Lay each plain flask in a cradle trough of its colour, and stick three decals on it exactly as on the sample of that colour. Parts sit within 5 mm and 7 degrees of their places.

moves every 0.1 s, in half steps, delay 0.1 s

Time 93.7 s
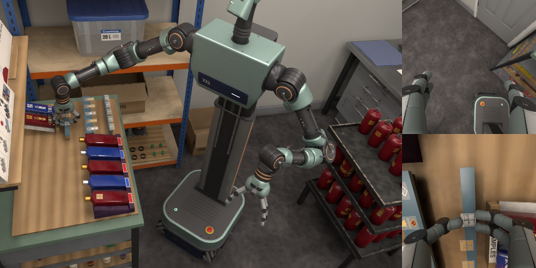C545 R380819563499600500404499472018t500482630i512517631m488517631e447738600 L580777431477590463415500552126t500575645i512426647m488426647e657752491

R502496501501500496500t500500499i500497499m500497499
R502492501
R502490501501500498500
R503488503
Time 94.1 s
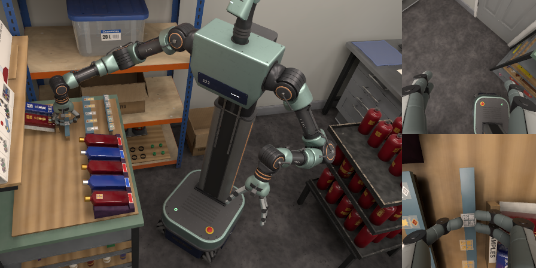C545 R380819563501600501404502471017t500482629i512516631m488516631e447738599 L580777431478590463414500552126t500575645i512426647m488426647e657752491

R503484503
R502480501
R500480500
R502488501
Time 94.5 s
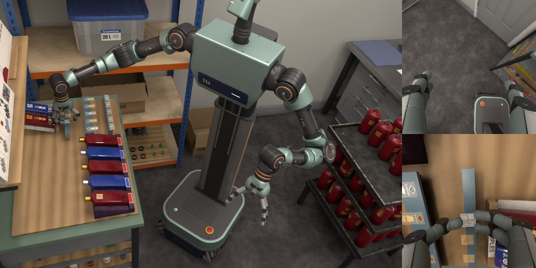C545 R380815563502600501404502471017t500481629i512516631m488516631e447737600 L580777431477590463415500552126t500575645i512426647m488426647e657752491

R502494501
hold
hold
R513478485499500502500
R524458466499500504500
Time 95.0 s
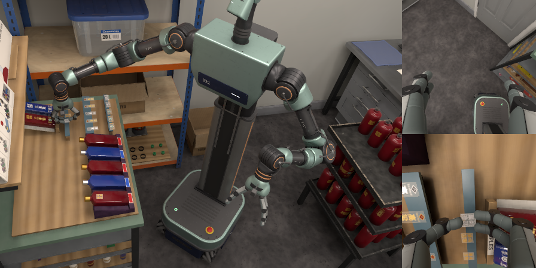C545 R380815563502600501404502471017t500481629i512516631m488516631e446736601 L580777431477590463414500552126t500575645i512426647m488426647e657752491

R540450444498500506500
R555452423498500506500
R564460409497500508500
R566468404497500508500
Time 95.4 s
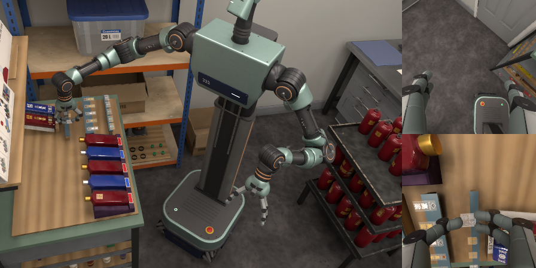C545 R387806552498600500404498471017t500481629i512516631m488516631e447735605 L580777431477590463414500552126t500575645i512426647m488426647e657752491

R568474398495502509500
R570478397494502511500
R569482399496500511500
R566484402496500511500
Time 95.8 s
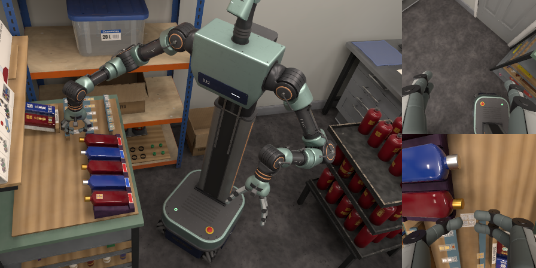C545 R400801534492600497404492472017t500481629i512516631m488516631e452744598 L580777431478590463414500552126t500575645i512426647m488426647e657753491

R567488400496500511500
R568490396496500511500
R568494398496500511500
R566498397497500509500
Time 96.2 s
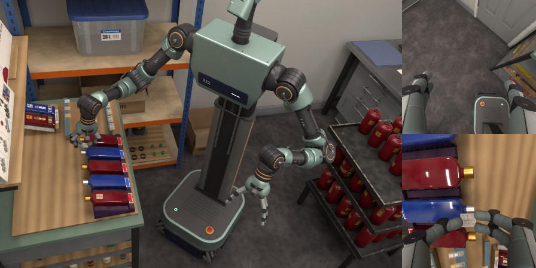C545 R416798509483598494406482473017t500481629i512516631m488516631e465759580 L580777431477590463414500552126t500575645i512426647m488426647e657753491

R566502397499500510500
R562506403499500510500
R551516416497500508500
R538524430498500506500
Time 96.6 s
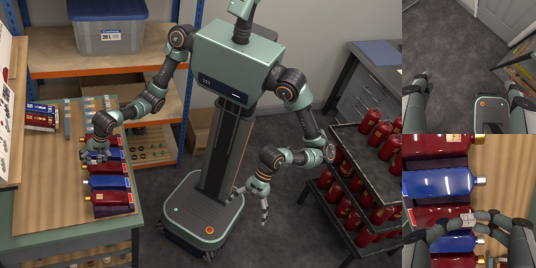C545 R429798488476597493407475473017t500481629i512516631m488516631e483765557 L580777431477590463414500552126t500575645i512426647m488426647e657752491

R522528453499500504500
R509528472
R500528487
R497524497
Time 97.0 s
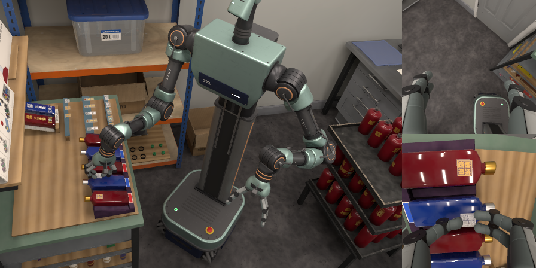C545 R435804476473596492408472473017t500481629i512516631m488516631e491764547 L580777431477590463414500552126t500575645i512426647m488426647e657752491

R495516503
R497510503
hold
R499502502
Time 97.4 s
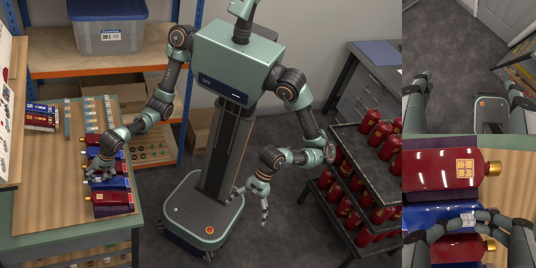C545 R434808475473596492408472473017t500481629i512516631m488516631e491764547 L580777431477590463414500552126t500575645i512426647m488426647e657752491

hold
hold
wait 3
R499498504
hold
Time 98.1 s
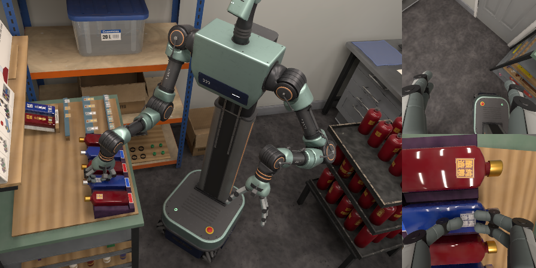C545 R434809475473596492408472473017t500481629i512516631m488516631e491764547 L580777431477590463414500552126t500575645i512426647m488426647e657752491

hold
hold
R501500503499498502500
R501500504
R501500504
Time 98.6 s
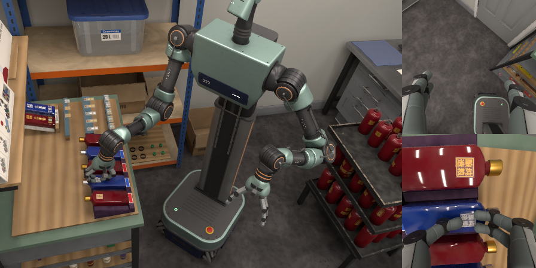C545 R434809475473596492408471473017t500481629i512516631m488516631e491764548 L580777431477590463415500552126t500575645i512426647m488426647e657752491

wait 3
R497498501t500499500i500501500m500501500
Rt500498500i500504500m500504500
R497498501t500497500
R499498502499500504500i500504500m500504500
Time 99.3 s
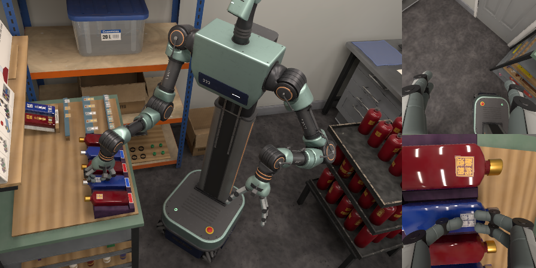C545 R434809476472596492408471473019t500481629i512517631m488517631e491764548 L580777431477590463415500552126t500575645i512426647m488426647e657752491

R501496503497500509500i500502500
R503496503494500519500t500499501
R503494503492500523500t500499501
R503496503497500516500
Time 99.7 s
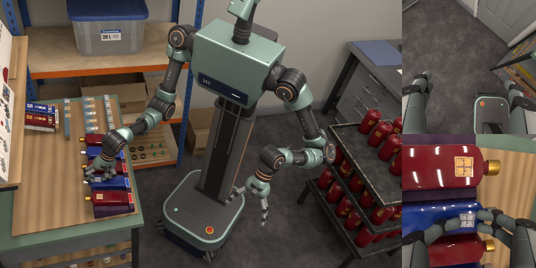C545 R433808476466593489410464473024t500479629i512520631m488520631e494766549 L580777431477590463414500552126t500575645i512426647m488426647e657752491

hold
R497498501499500502500
hold
hold
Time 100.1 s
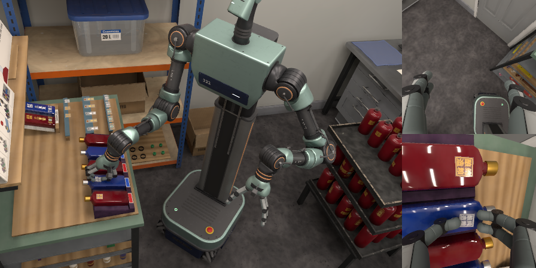C545 R434808476459591488413458474025t500478630i512520631m488520631e498767550 L580777431477590463415500552126t500575645i512426647m488426647e657752491

R504496501504486495500t500499500i500501500m500501500
R508494501509476490500
R510490501508482490500
R509492503505494491500
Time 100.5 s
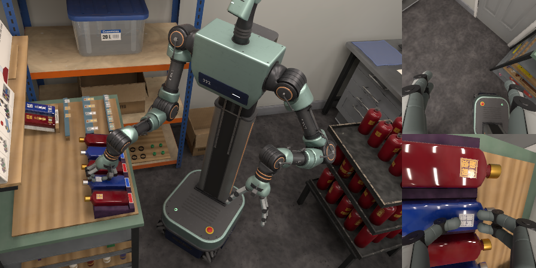C545 R434807476462592487414460468026t500478630i512521631m488521631e496766550 L580777431477590463414500552126t500575645i512426647m488426647e657752491

R507494504
hold
hold
hold
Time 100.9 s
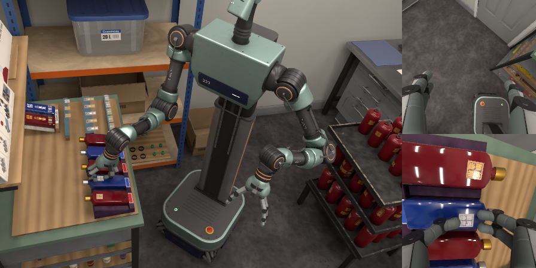C545 R436806476467594489414465462027t500478630i512521631m488521631e496766550 L580777431477590463414500552126t500575645i512426647m488426647e657752491

Rt500507506
hold
R499498502
Rt500502503
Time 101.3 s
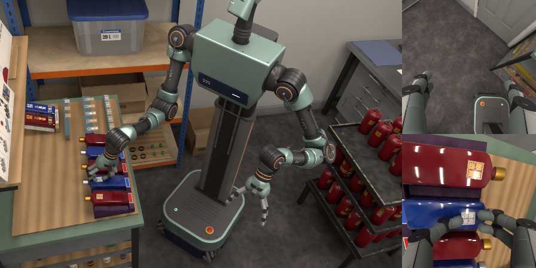C545 R436806476467594489414465462022t500482634i512521631m488521631e496766550 L580777431477590463415500552126t500575645i512426647m488426647e657752491

hold
hold
Rt500500501
hold
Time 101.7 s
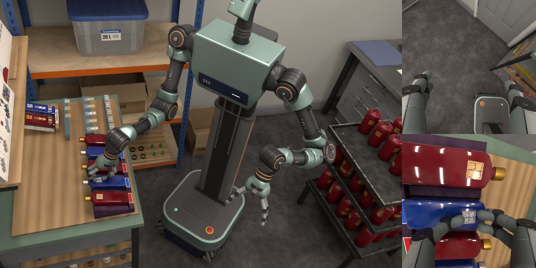C545 R436806476467594489414465462020t500484637i512521631m488521631e496766549 L580777431477590463414500552126t500575645i512426647m488426647e657752491

hold
hold
R495498503500502500500
R493498502
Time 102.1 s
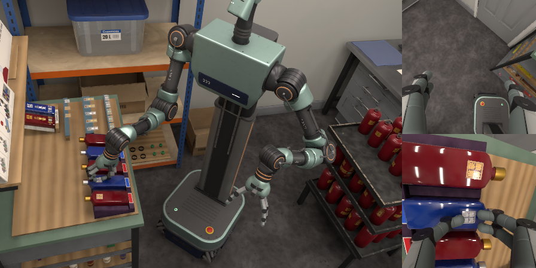C545 R436806476467594489414465462021t500484638i512521631m488521631e496766549 L580777431477590463415500552126t500575645i512426647m488426647e657752491

R497500503501502498500
R501504503
hold
Rt500501499
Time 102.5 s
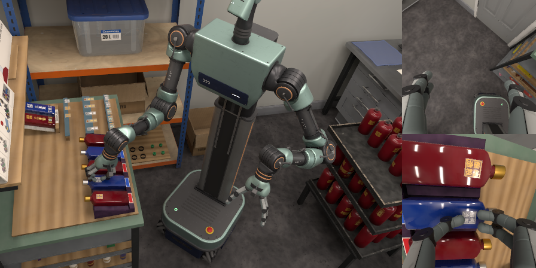C545 R435807476468594490413466463020t500484637i512521631m488521631e495766549 L580777431477590463415500552126t500575645i512426647m488426647e657752491

Rt500500497
Rt500497498
Rt500499499
Rt500500501i500491503m500491503
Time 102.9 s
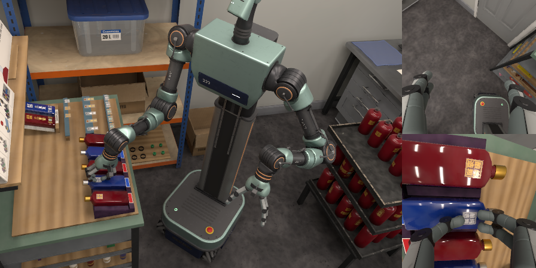C545 R435807476468594490413466463021t500483635i512521631m488521631e495766549 L580777431477590463415500552126t500575645i512426647m488426647e657752491

Rt500501502
Rt500500502i500491503m500491503
Rt500500502i500491503m500491503
Rt500501499i500491502m500491502
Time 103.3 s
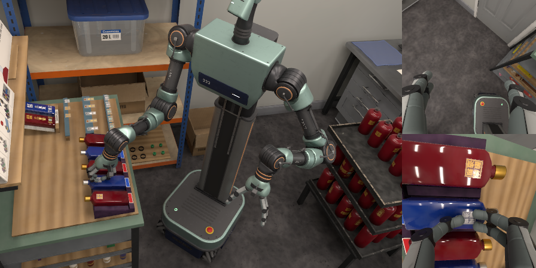C545 R435807476468594490413466463012t500484637i512513634m488513634e495766549 L580777431477590463414500552126t500575645i512426647m488426647e657752491

Rt500502497i500491502m500491502
Ri500492502m500492502
Rt500499501i500496503m500495503
Rt500499503i500497503m500496503
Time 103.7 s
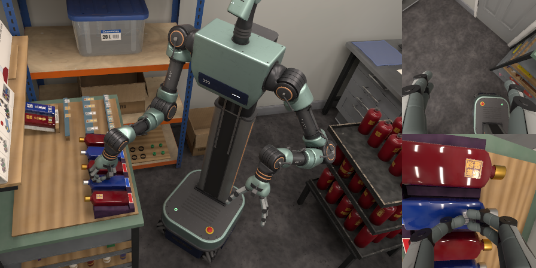C545 R435807476468594490413466463002t500485635i512504637m488504637e495766549 L580777431477590463415500552126t500575645i512426647m488426647e657752491

Ri500496503m500496503
Rt500500502
Ri500499503m500499503
Ri500505505m500504505
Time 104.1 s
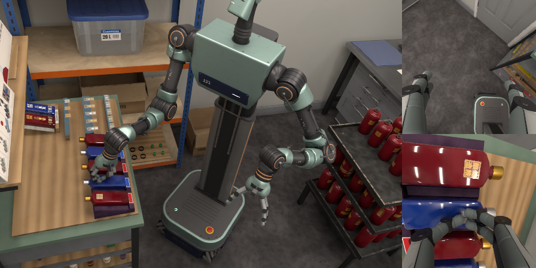C545 R435806476467594489414466463000t500483639i512500641m488500641e495766549 L580777431477590463415500552126t500575645i512426647m488426647e657752491

Rt500498501i500511506m500510506
R501510503502500494500
R497512501503500491500t500494505i500512505m500512505
R493512502504500489500t500494505i500517507m500518507
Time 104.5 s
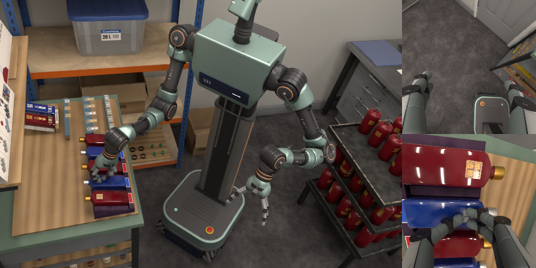C545 R436806476469595490413468463004t500482640i512503643m488503643e494765549 L580777431477590463415500552126t500575645i512426647m488426647e657752491

R493514502t500492505i500521507m500522507
R493516502503500497500t500489505i500522506m500522506
Rt500486506i500522506m500522506
R494520504t500485505m500517505
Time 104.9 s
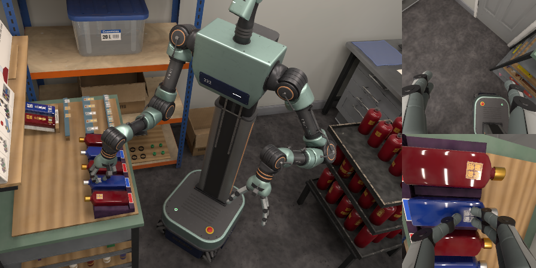C545 R436805476473596491412472462019t500477645i512513647m488513647e492764547 L581777431477590463414500552126t500575645i512426647m488426647e657753491

R498522506
R501524509
R503522509t500501497m500500501
R503516509504500495500t500503495m500496499
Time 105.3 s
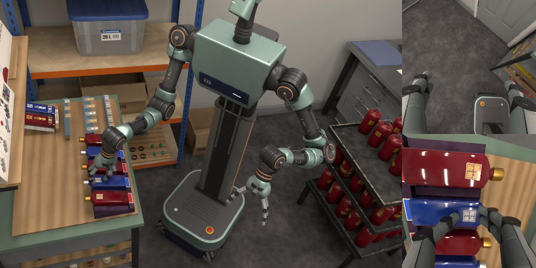C545 R436804476473596491412472462036t500473647i512525650m488527651e492764547 L580777431477590463415500552126t500575645i512426647m488426647e656753491

R502506507505500491500m500494499
R496494505508502484500t500502499i500502501
R491482501509502480500t500499502i500500501
R491482501507502485500i500498500m500495499
